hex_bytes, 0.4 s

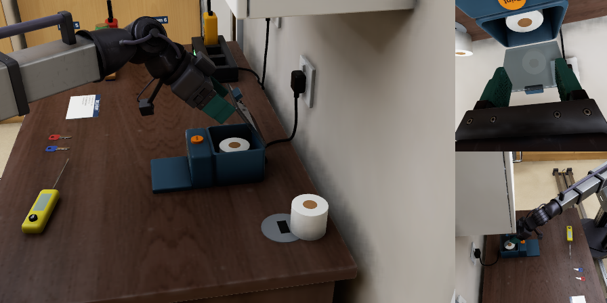R -19 414 849, 70 71 12, -17 0 98, 65. Camera 564, -1 52 85, 100 1 0

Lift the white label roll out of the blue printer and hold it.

67C7F890F8047627FD4F1
